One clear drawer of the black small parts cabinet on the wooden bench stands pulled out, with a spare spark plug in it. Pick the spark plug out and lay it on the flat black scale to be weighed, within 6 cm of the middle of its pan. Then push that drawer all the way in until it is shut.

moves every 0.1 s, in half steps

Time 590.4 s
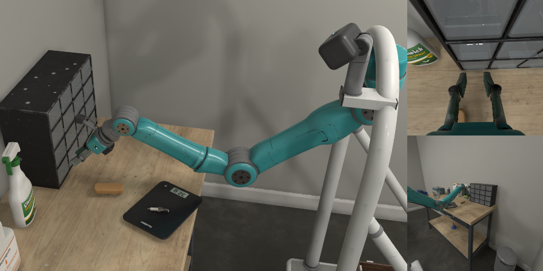C536 R412758575430571511515500599036

R572460490500500500540
R555466492500500500540
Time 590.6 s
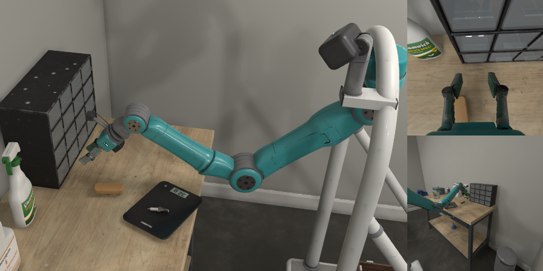C536 R418755574430570511514500599054

R537476496499500498533
R520488498
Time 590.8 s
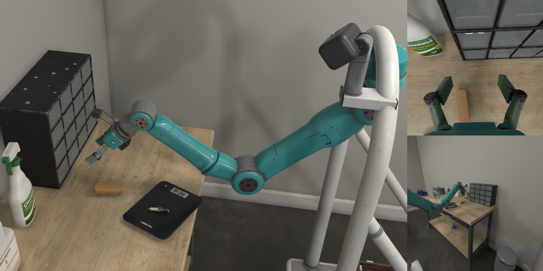C536 R424751573430571510514500599095

hold
R502496499
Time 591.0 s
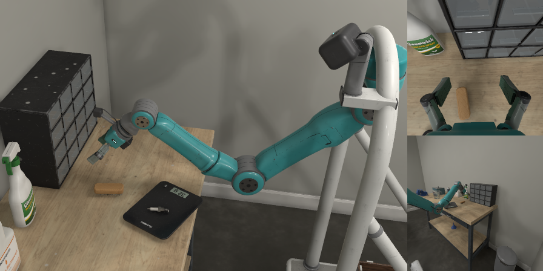C536 R425751573430571510514500599096

hold
hold
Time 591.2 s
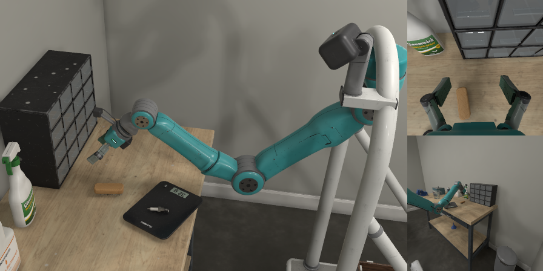C536 R425751573430571510514500599096

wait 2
R504496503
hold
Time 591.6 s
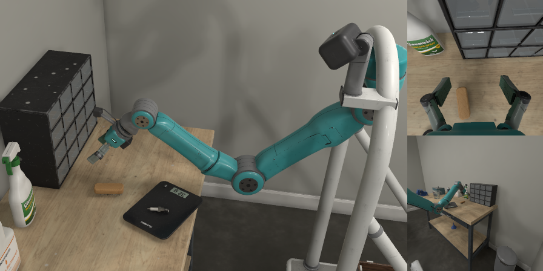C536 R425751573430571510514500599096

hold
hold
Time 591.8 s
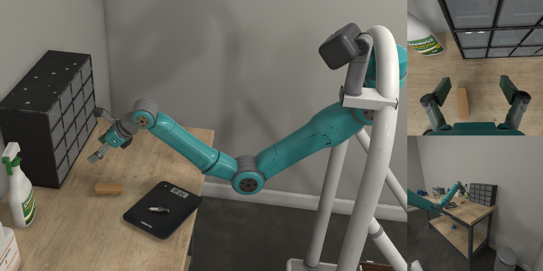C536 R425751573430571510514500599096

hold
hold
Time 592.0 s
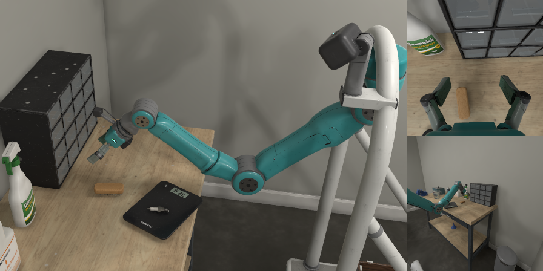C536 R425751573430571510514500599096

hold
hold
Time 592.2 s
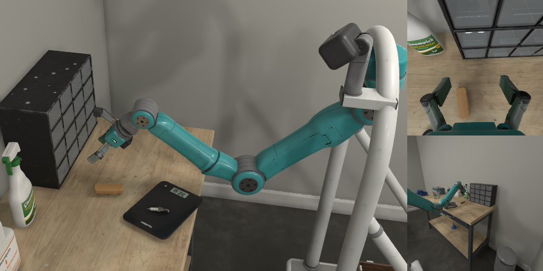C536 R425751573430571510514500599096

hold
